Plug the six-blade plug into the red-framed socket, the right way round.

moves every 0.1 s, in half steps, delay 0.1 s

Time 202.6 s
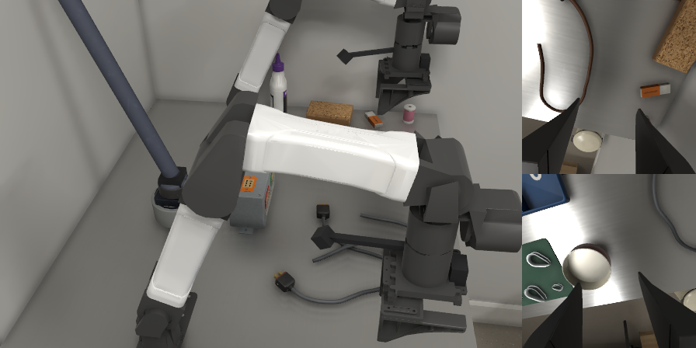C538 R541658361499600501517499599075 L566660506500600499516501599075

hold
L489502491504508502500
L474504475506522505494
L458508453511540509500
L439514427516558514496
L432516406517570516500
L435514396518576514497
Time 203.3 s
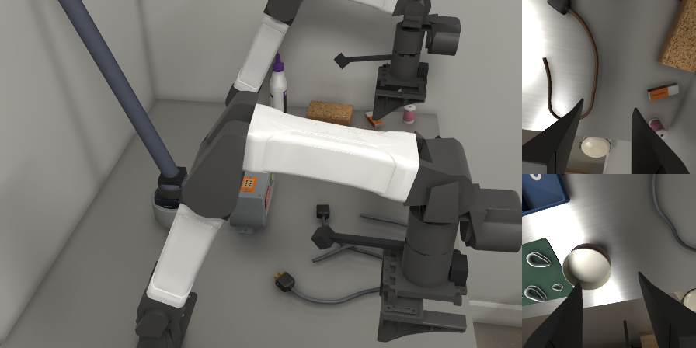C538 R541658361499600501516499599075 L562662500497600503530498595065

L438514394518576514500
L439516396520576513496
L440520399522578514500
L441520397522578514496
L443516396517578510500
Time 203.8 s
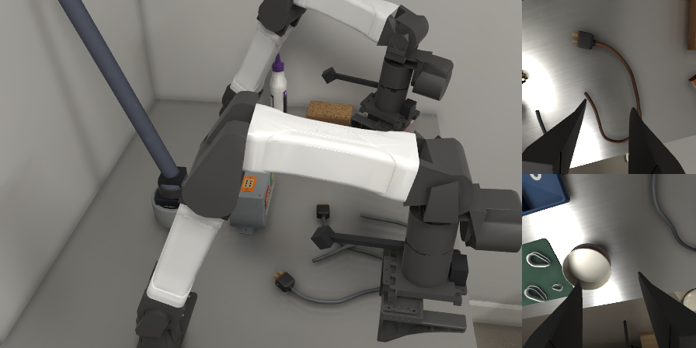C538 R541658361499600501517499599075 L551664480493599513567495574054

L443512398515578507497
L443514398514580504500
L442516395511580500497
L444522394511582500500
L446526395509582500500
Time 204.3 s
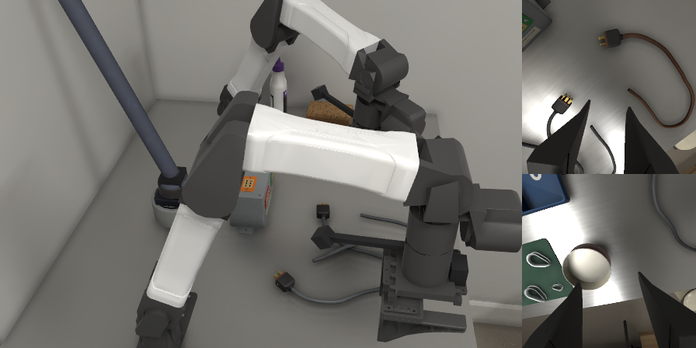C538 R541658361499600501517499599075 L540666461499598520592493539048

L449536403510576502500
L455546414514566504500
L463550431514554504500
L471548448514542504500
L482540466512532503500
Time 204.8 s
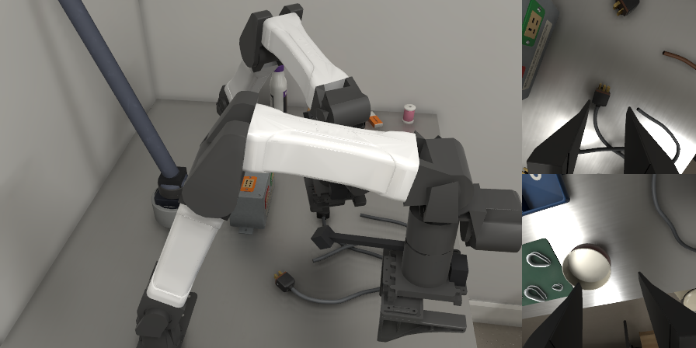C538 R541658361499600501517499599075 L531671445506597523600494502048

L492526479
L500514485506514501500
hold
L505506494
hold
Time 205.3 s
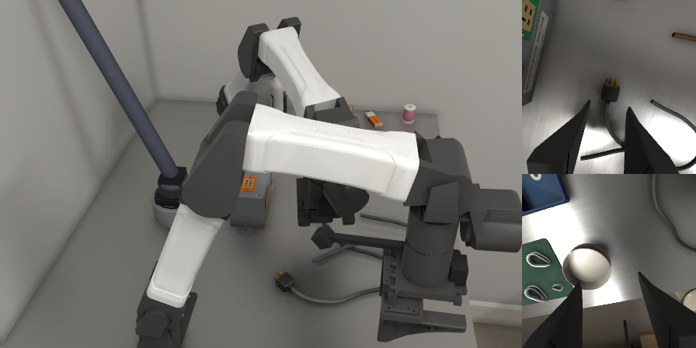C538 R541658361499600501517499599075 L529675441507597525600495492048

hold
L501510503506504501497
L502522510508502506500
L503538519510500511500
L504552526513500515500
L503560528515500515500
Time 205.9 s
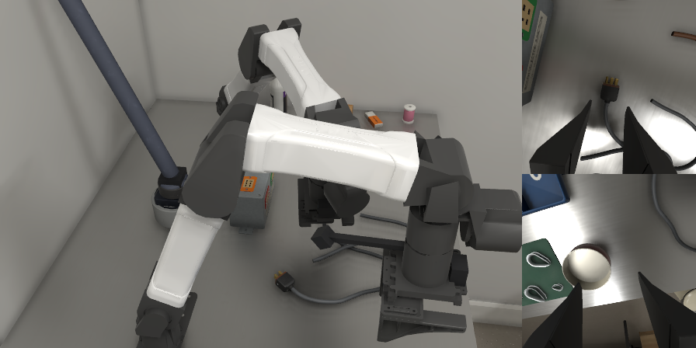C538 R541658361499600501517499599075 L529675441506596526600496492045

L505550524508500512500
L505532513499500506500
L505520502
L503514497
L505508494
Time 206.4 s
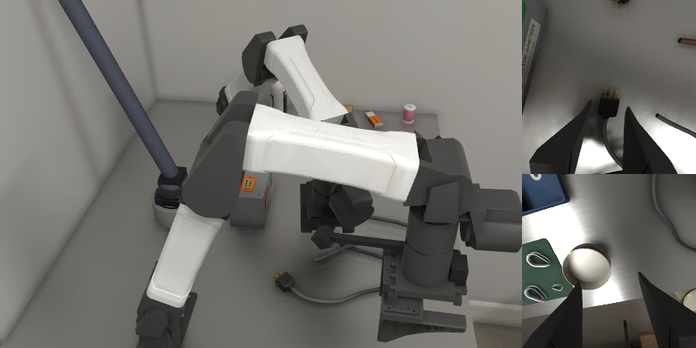C538 R541658361499600501517499599075 L530681445502595531600501492045

hold
hold
L503502497
L503500499
hold
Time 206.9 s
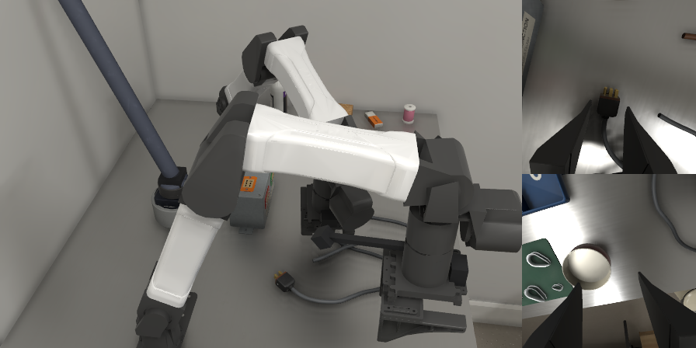C538 R541658361499600501517499599075 L530682444502596529600500492045

hold
L499504502496498500500
L497508501496494498500
L497508501
hold
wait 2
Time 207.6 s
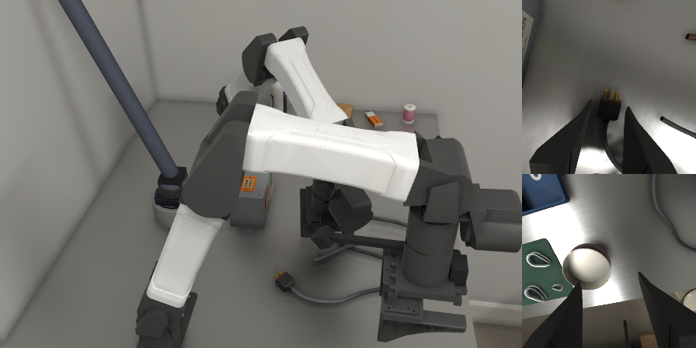C538 R541658361499600501517499599075 L530684445502596529600500492045

hold
hold
L500496500496498498460
L500496500496498498460
L500496500496498498464
hold
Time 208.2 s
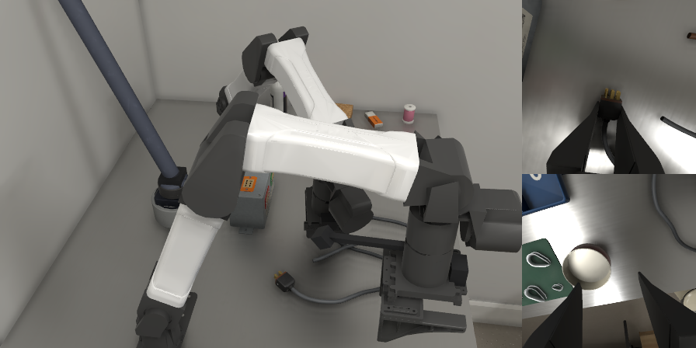C538 R541658361499600501517499599075 L530684445502596529600500493025

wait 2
L502502501499486502500
L505508504503472503500
L506510507504456502500
L508508508505440502500
L509510510505430502500
L502508514507424503500
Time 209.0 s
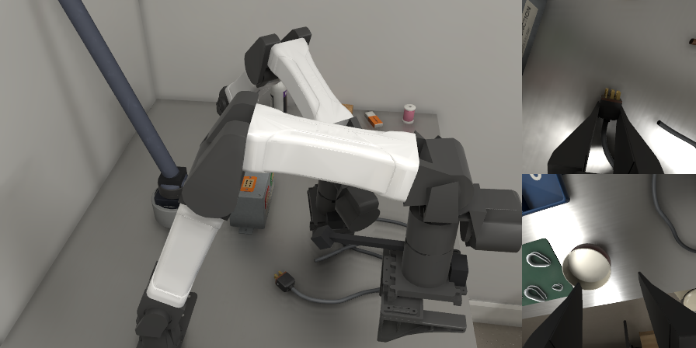C538 R541658361499600501517499599075 L531684444499596528600500503025

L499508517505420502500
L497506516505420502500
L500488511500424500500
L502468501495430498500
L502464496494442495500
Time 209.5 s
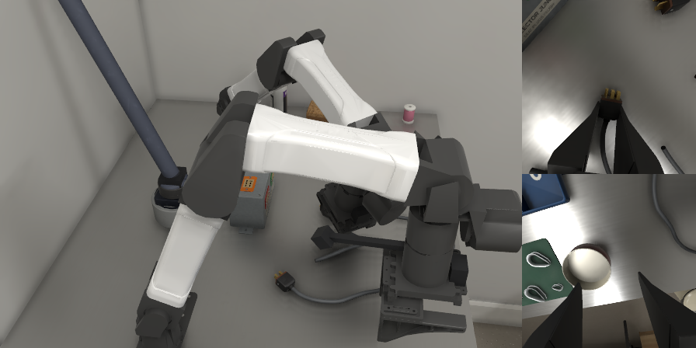C538 R541658361499600501517499599075 L533684447489596526592500540025

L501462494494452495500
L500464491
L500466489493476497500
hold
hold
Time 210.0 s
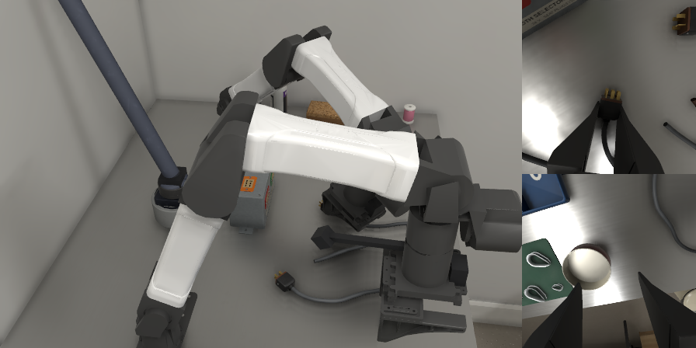C538 R541658361499600501517499599075 L533683447484596523580499561026

hold
hold
L502460496488498492500
L503446497484500486500
L501416498475500478500
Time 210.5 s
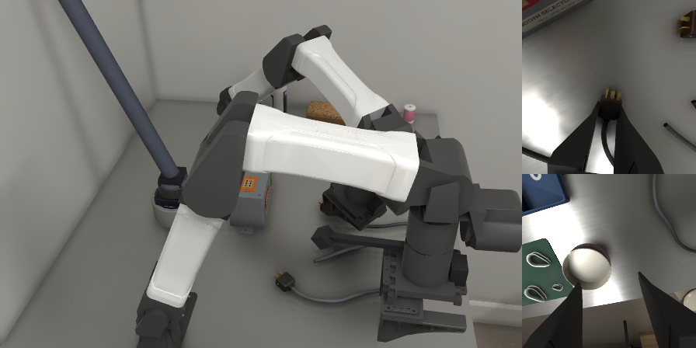C538 R541658361499600501517499599075 L533683447483596522578499563025

L498388499468500473500
L488374497464490467500
L479372493463476464500
L458388490469458466500
L439410488475442472500
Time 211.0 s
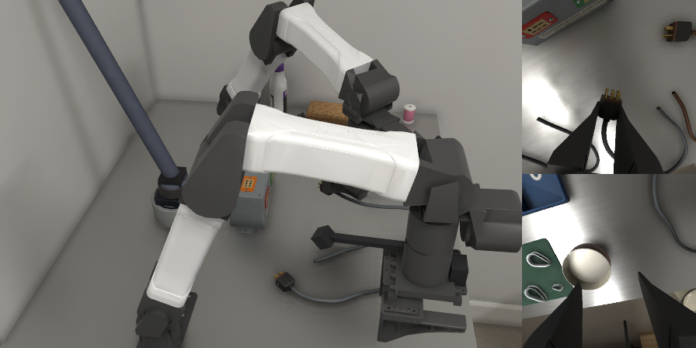C538 R541658361499600501517499599075 L532668447494599508577499564025

L429440488483426479500
L423466490489416484500
L424484493495408491500
L428500494499406497500
L440534493507416514500
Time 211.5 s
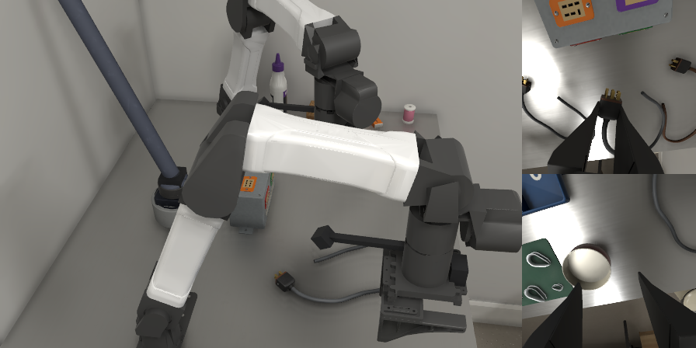C538 R541658361499600501517499599075 L521657446504600499554498584025

L453568492514430533500
L467590492516452547500
L474598490515470555500
L487592485510484551500
L493570482504492541500
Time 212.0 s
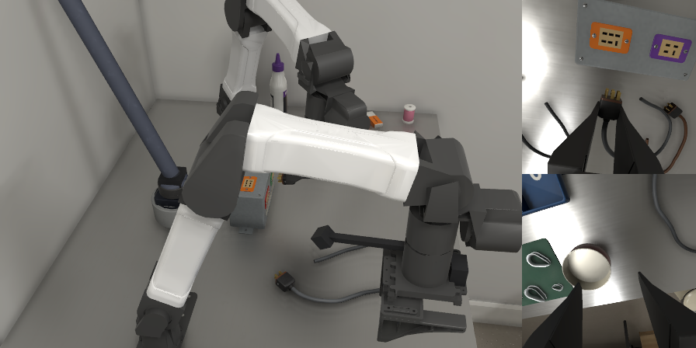C538 R541658361499600501517499599075 L513665446491599505523497597025

L491536485500496530500
L489514491500500524500
hold
L494498495
hold
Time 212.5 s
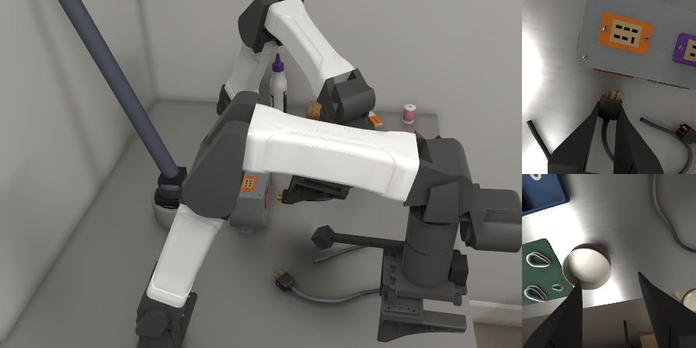C538 R541658361499600501517499599075 L512674445474596508520497598025

hold
hold
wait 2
L490496498495498502500
L480494496491496500500
L474494495488494497500
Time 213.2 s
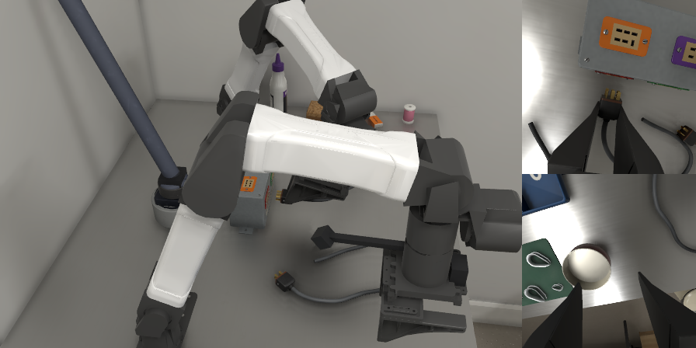C538 R541658361499600501517499599075 L511673444472596508520497598025

L469494497488494497500
L470488493486494496500
L475486487
hold
L487490490
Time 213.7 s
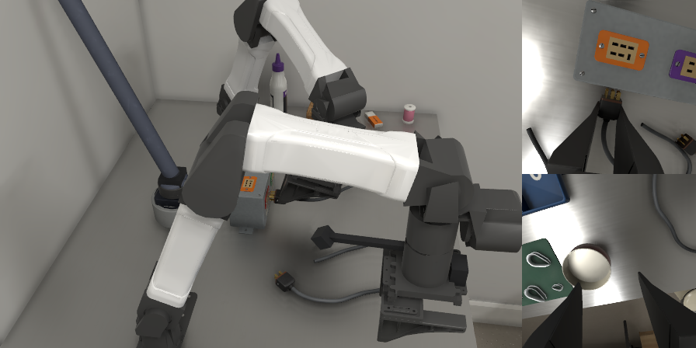C538 R541658361499600501517499599075 L508674445473596505519500598025

hold
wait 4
L491488496494502504500
L491490496494504504500
hold
hold
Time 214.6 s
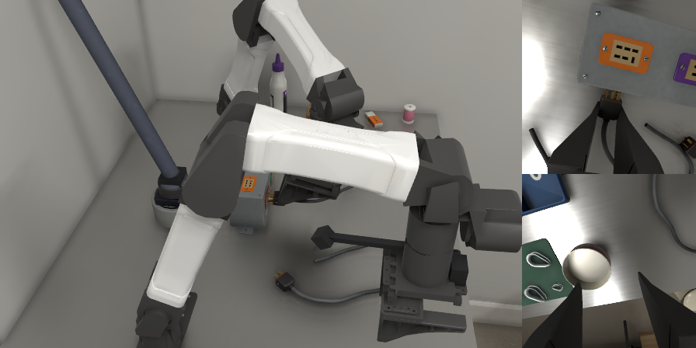C538 R541658361499600501517499599075 L507674444473596504518501598025

hold
L493490497495502502500
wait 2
L493490497495502502500
L493492497494504504500
hold
L492492499
L489490500
L486488502498502505500
L477486507500502509500
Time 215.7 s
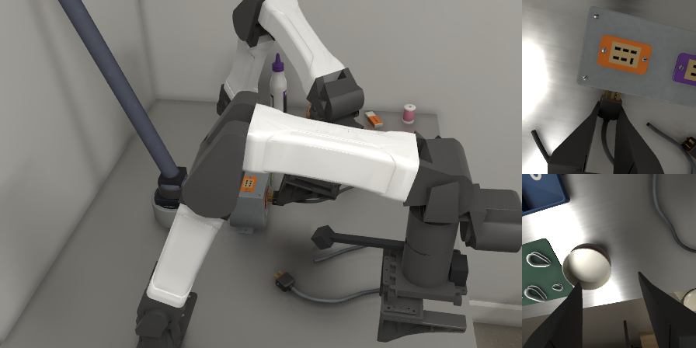C538 R541658361499600501517499599075 L507674444472596504520502598025

L465482515506502516500
L439476528512502527500
L417468540519502537500
L411466542521502540500
hold
L413466542
hold
hold
L444484528514500524500
L469498517509498509500
L475502513508498506500
L476502514
L477498512509500504500
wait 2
L472494514509500509500
L449482526515500520500
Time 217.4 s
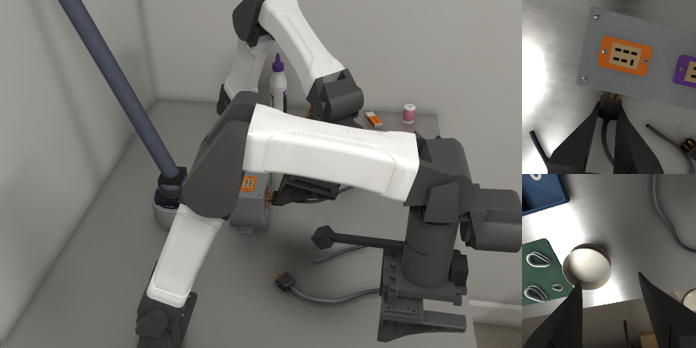C538 R541658361499600501517499599075 L506674445472596504519501598025

L424468538520502533500
L420466541521502536500
L420466541
hold
L423466540521500536500
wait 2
L407460546523500541500
L389452553527500547500
L367442557530498555500
L345434558532496565500
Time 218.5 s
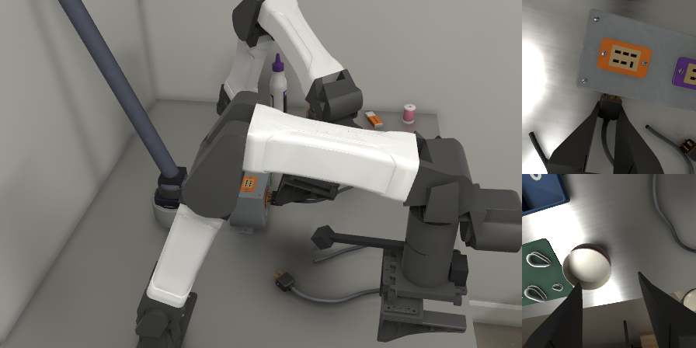C538 R541658361499600501517499599075 L506674445471596505519501598025

L323426553533494574500
L302418546531494584500
L286410538531492593500
L274404535530490599500
L267400532531490603500
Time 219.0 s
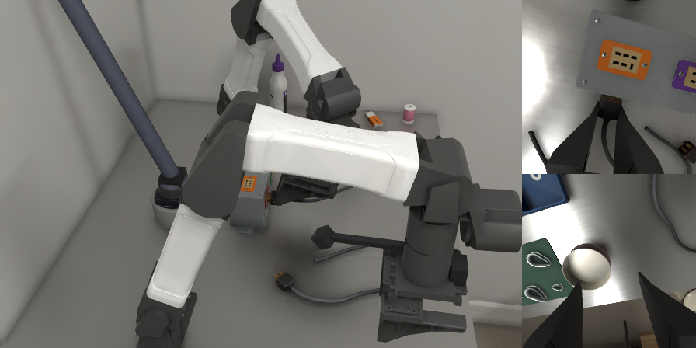C538 R541658361499600501517499599075 L504674445471596503517502598025

L266398529532490606500
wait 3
L258392522537476613500
L251386518539468618500
L249384522531480621500
L251384527522494622500
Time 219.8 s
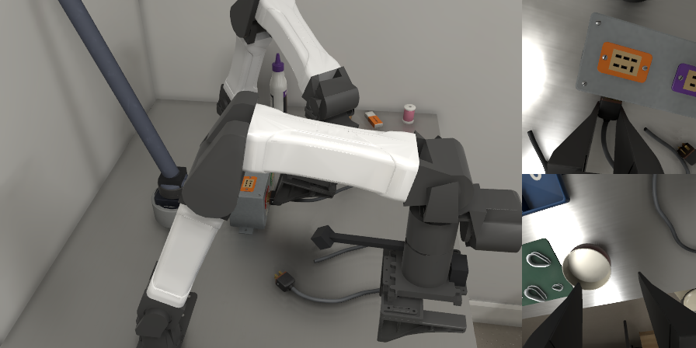C538 R541658361499600501517499599075 L503674445471596503515501599025

L252384521527486621500
L253384515534476620500
L253382519528486620500
L255382524521498621500
L253382524522494622500
L253382519527488621500
L253382519530486620500
L253382519530484620500
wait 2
L309406546533492593500
L369430564535498564500
L440462541519500530500
L500490515501500503500
L512494508497500497500
L511494505
hold
L505492504498500499500
L500492504
hold
L500492504498502499511
hold
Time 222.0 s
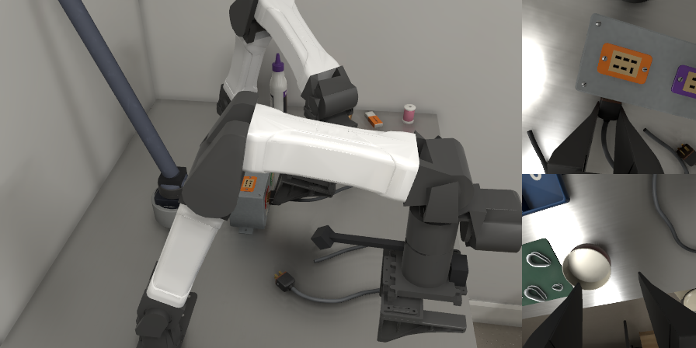C538 R541658361499600501517499599075 L506674445473596502514502599025

hold
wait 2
L502494505498502490500
L504494506496504481500
L508496506495504472500
L514494504493506466500
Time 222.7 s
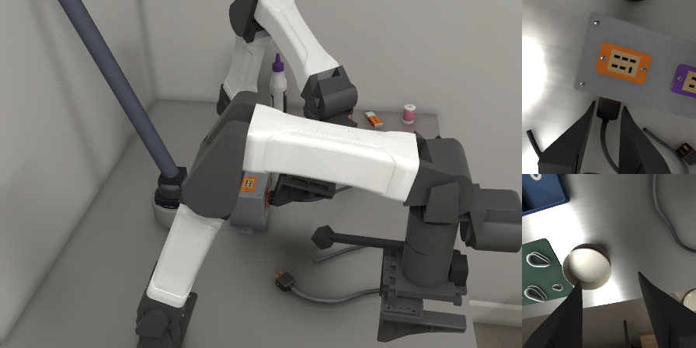C538 R541658361499600501517499599075 L506675446475597502515501599036

L516494498491506465500
L517494497492504468500
hold
L514498498496502481500
L510498498498500486500
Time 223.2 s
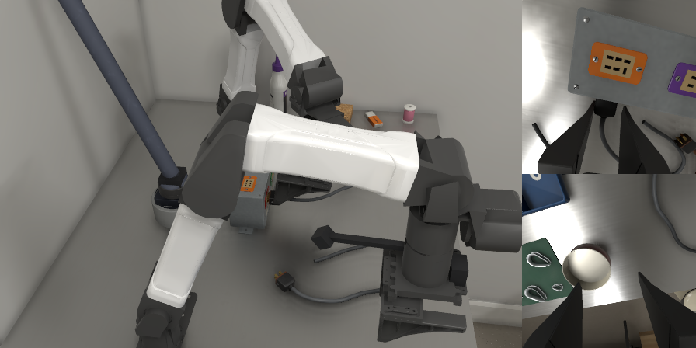C538 R541658361499600501517499599075 L507674446489599500519502598036

hold
L504496500
hold
hold
hold
L486494496496502500500
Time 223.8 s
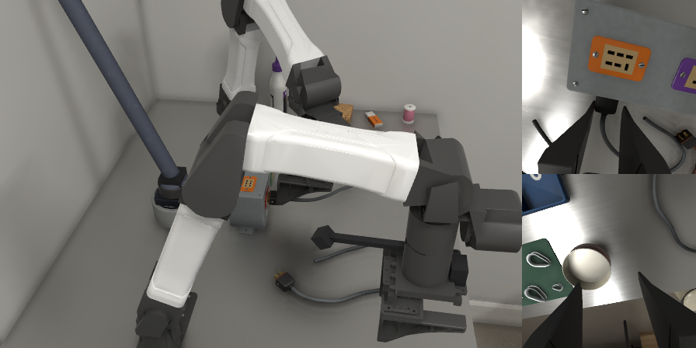C538 R541658361499600501517499599075 L508675446492600500519501598036

L477492492495502502500
L475492493496502505500
hold
L483492495
hold
hold
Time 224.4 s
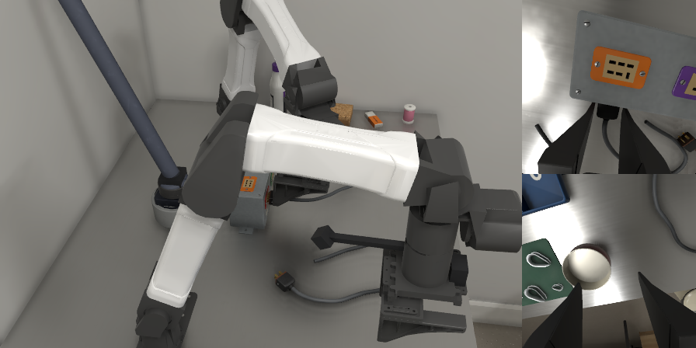C538 R541658361499600501517499599075 L506674445491600500520502598036

L492492499496500500464
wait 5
L473490512502500510500
L452488525509502519500
L419480540516502533500
L384470558526504551500
L347454578535504568500
L312438598545502586500
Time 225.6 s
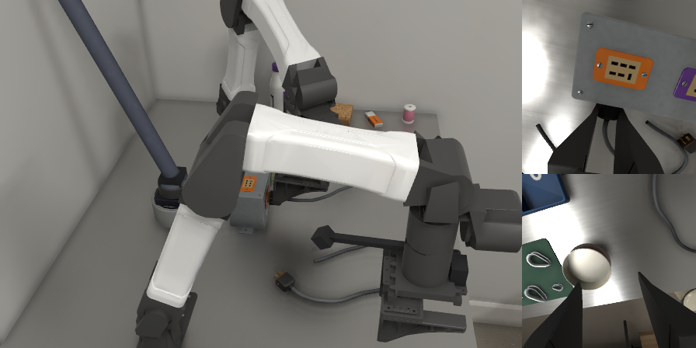C538 R541658361499600501517499599075 L505674445490600500520502598025

L285422608550500599500
L266410612556498610500
L254402609555498617500
L249398607555498618500
L250398605554498620500
hold
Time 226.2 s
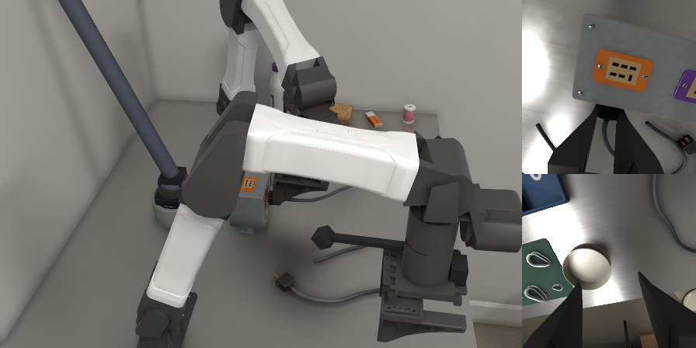C538 R541658361499600501517499599075 L503674445489599500520502598025

L254398605555496618500
hold
hold
L301420597547500595500
L349444584538502572500
L409466556524502544500
L467486525510500517500
L515494500499498497500
L550500481490496483500
L556500477489496480500
L554498476489496480500
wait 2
L524496491495498491500
L504494500498500499522
L502494501499500502500
hold
L499494502
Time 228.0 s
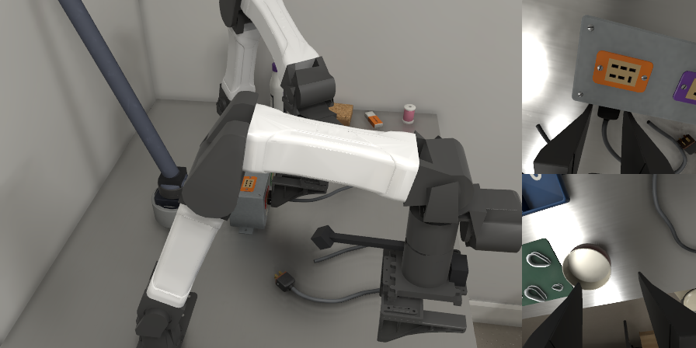C538 R541658361499600501517499599075 L506675445492600499518502598047

L502492501
L507474499497502501500
L515454496497502503505
L526438492498502505500
L537426486498500510513
L550428487498500519500
L556440492501500527505
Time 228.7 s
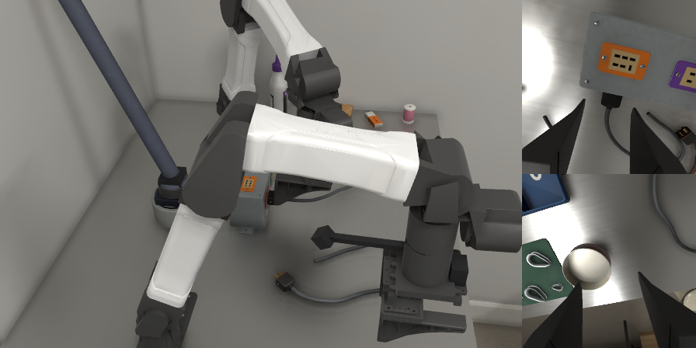C538 R541658361499600501517499599075 L509669443492600497518504598062

L553456499503500532500
L544468504505502533500
L525476509503502528500
hold
L494490508
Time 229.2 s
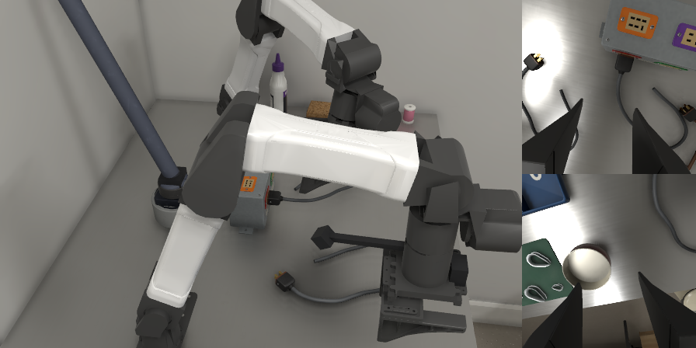C538 R541658361499600501517499599075 L520660441482598495515508599067

L490496507503504512500
hold
hold
L499502497
hold
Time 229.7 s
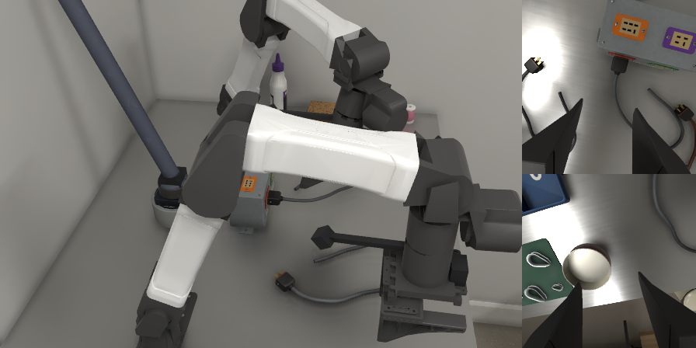C538 R541658361499600501517499599075 L519659442477597496516508598067

hold
hold
hold
hold
hold
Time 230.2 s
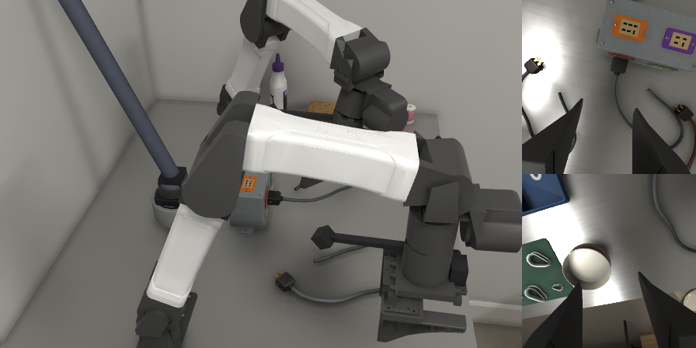C538 R541658361499600501517499599075 L519659442476597496516508598067

hold
hold
hold
hold
hold
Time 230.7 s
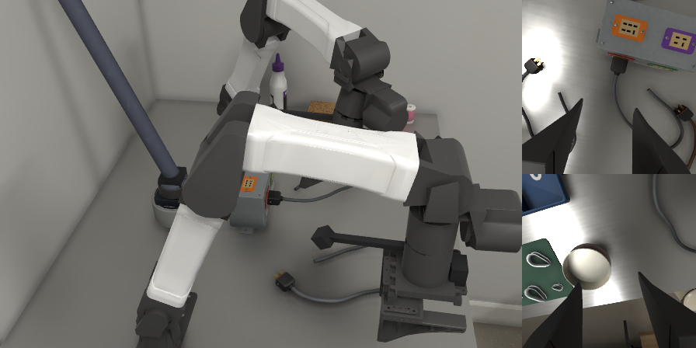C538 R541658361499600501517499599075 L519659442476597496516508598067

done
